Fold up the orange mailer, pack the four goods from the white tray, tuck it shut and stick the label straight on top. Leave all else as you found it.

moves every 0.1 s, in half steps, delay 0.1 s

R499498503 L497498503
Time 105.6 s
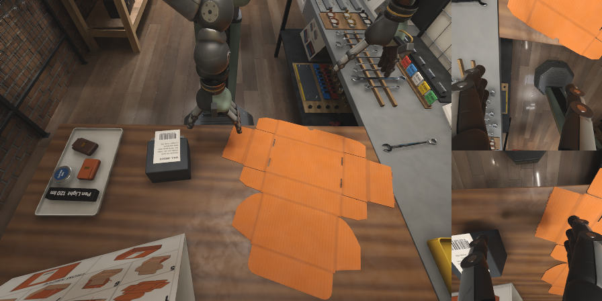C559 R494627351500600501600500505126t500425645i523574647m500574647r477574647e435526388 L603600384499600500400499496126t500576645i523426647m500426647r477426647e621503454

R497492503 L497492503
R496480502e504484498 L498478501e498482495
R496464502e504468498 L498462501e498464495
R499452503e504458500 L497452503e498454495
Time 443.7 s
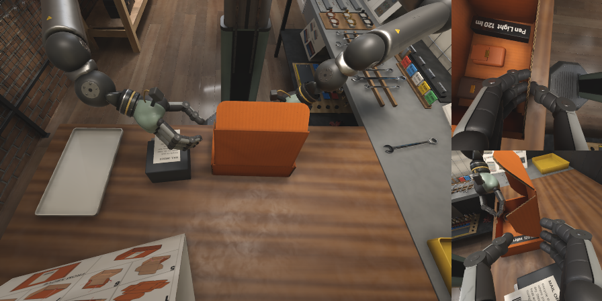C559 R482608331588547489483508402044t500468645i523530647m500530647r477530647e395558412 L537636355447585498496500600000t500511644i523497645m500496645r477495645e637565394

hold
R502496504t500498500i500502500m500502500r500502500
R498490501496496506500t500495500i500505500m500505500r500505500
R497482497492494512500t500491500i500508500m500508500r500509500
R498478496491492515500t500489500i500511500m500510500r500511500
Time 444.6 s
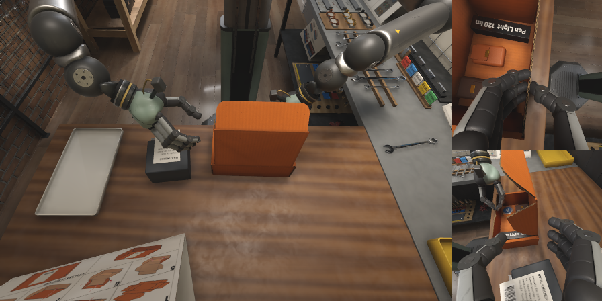C559 R481604329582556491490499401068t500457645i523543647m500543647r477543647e396552408 L536636355447585498496500600000t500511644i523497644m500496645r477495645e637565394

R522468499494492531500t500493500e527454457
R535468504499496536500
R545472508503500536500
R552476507504502533500
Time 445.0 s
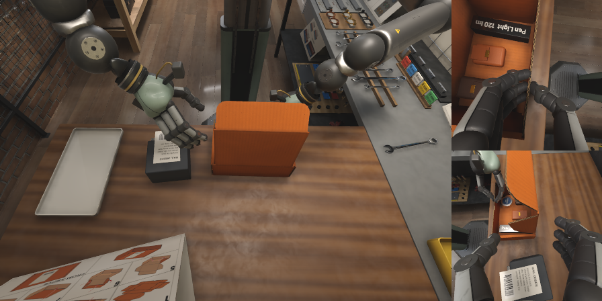C559 R485596329566575493498493400091t500445645i523553647m500554647r477553647e401542400 L536635355447585498496500600000t500511644i523497644m500496645r477495645e637565394

R559482509502502530500
R568490509502500523500e558458450
R569496508501500517500e559460456 Li500515492m500516492r500513494
R565498508499502513500e562474461
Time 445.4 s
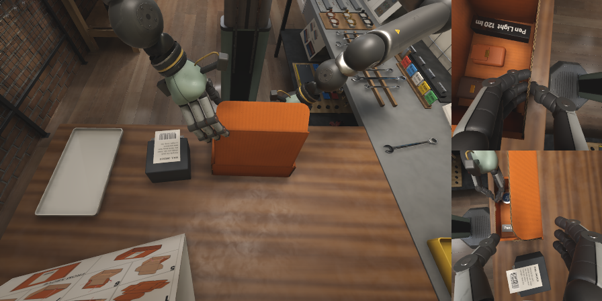C559 R496593330550587494498495400091t500445645i523553647m500554647r477553647e413534389 L537636355447585498496500600000t500511644i523497644m500496645r477495645e637565394

R561502510500502511500
R552504509501500508500
R547504507501500506500
R541506508
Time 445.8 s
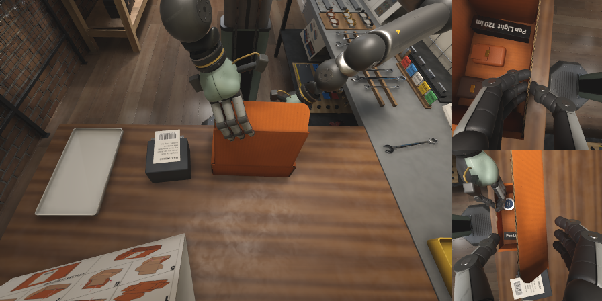C559 R510594331540591495498495400091t500445645i523553647m500554647r477553647e425530382 L537636355447585498496500600000t500511644i523497644m500496645r477495646e637565394

R535506509499500503500
R528506509
R526504508
R514502507500500500500
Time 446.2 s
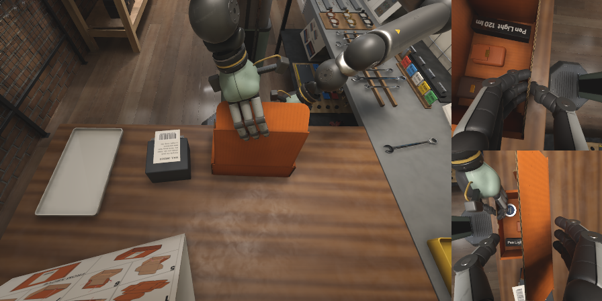C559 R518595332538592495498495400091t500445645i523553647m500554647r477553647e431530379 L537636355447585498496500600000t500511644i523497644m500496645r477495646e637565394

hold
hold
hold
hold
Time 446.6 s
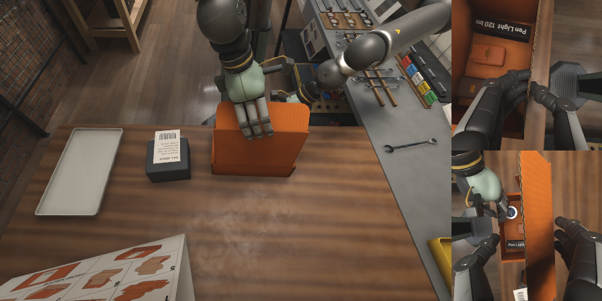C559 R520596333538593495498495400091t500445645i523553647m500554647r477553647e432531378 L537636355447585498496500600000t500511644i523497644m500496645r477495646e637565394

hold
R496498502
hold
hold
hold
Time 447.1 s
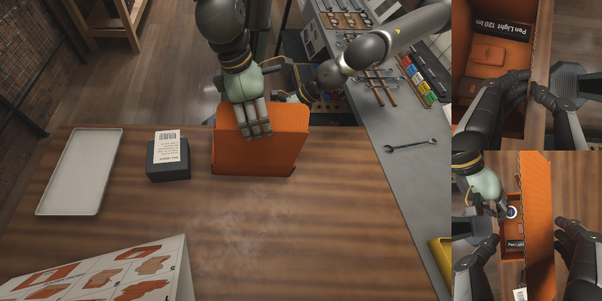C559 R520596333538592495498495400091t500445645i523553647m500554647r477553647e432531378 L537636355447585498496500600000t500511644i523497644m500496645r477495646e637565394

R503500507498502501500 Lt500487494i500508496m500508496r500507497
R505504511 Lt500500499i500501500m500501500r500501500
R503502512 Lt500501500i500499500m500499500r500499500
R502500510 L502494504500502500500
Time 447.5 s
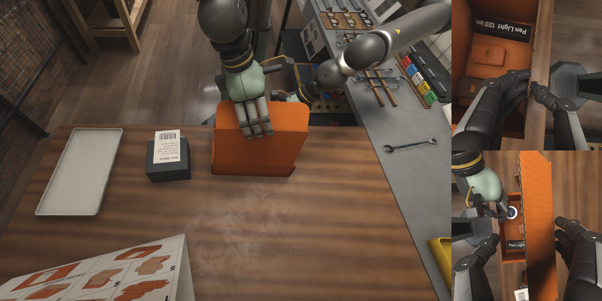C559 R521597334537593494497495400091t500445645i523553647m500554647r477554647e432531378 L537636355447585498496500600000t500513644i523497645m500496646r477495646e637565394

R500498509 L513476505500508500500t500500499i500499500m500499500r500499500
R500498509 L528454503500514500500i500499500m500499500r500499500
R500498509503500501500 L542434501500510500500t500504500i500495500m500495500r500495500e525456506
R501498508504500500500 L555424500497508499500t500509500i500488501m500488500r500489500e536450517
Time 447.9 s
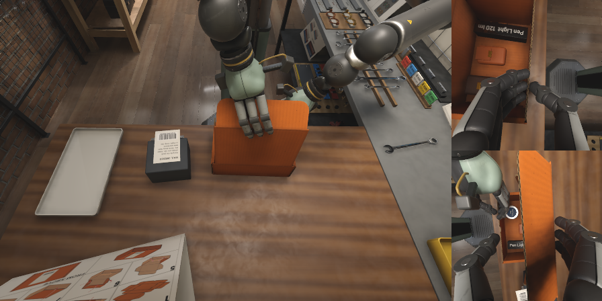C559 R521597335537593494497495400091t500445645i523553647m500554647r477554647e432531378 L541629355447585501502500600002t500513644i523495645m500494646r477493646e639562395

R500498511 L576430488485524500500t500510501i500486502m500486501r500487501e544452529
R498502516 L590444475473546503500i500489502e545456537
R499504522502500499500 L593456463465558505500t500503501i500493501
R500504524504500500500 L581470455462562504500
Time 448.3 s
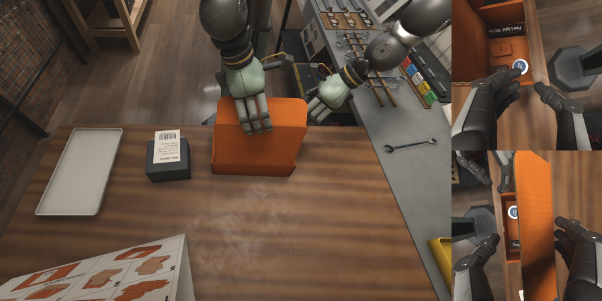C559 R521597338537593496497497400091t500445645i523553647m500554647r477554647e431532378 L558615351445584501525516595024t500522645i523482647m500481647r477481647e649551401

R498506525 L560480438461566502500
R499508527e495500502 L538488424463566497500
R498510525502500499500 L514496404462566493500
R497510523504500498500 L494502393463564490500
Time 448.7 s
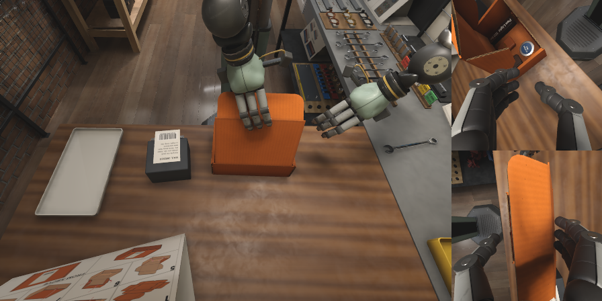C559 R521599343537593497497498400091t500445645i523553647m500554647r477555647e430532379 L570611336445584503565540564025t500523645i523479647m500480647r477480647e648545399

R497512523 L477508392466562487500e385452411
R499510522 L464512391466558487500e371448413
R498506516r500498500 L443518403466552489500e361470429
L422530423471544489500e357494441
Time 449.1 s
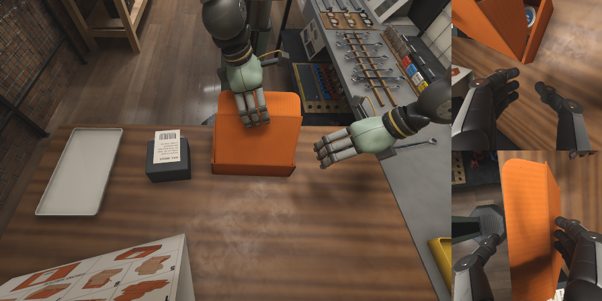C559 R521601347537593499497500400091t500445645i523553647m500554647r477555647e428534380 L567613314452588504586546524025t500523645i523479647m500480647r477480647e626536382

L405542459481526491500
L396546492491510495500
L400556512497504499500
Rr500498500 L416562518
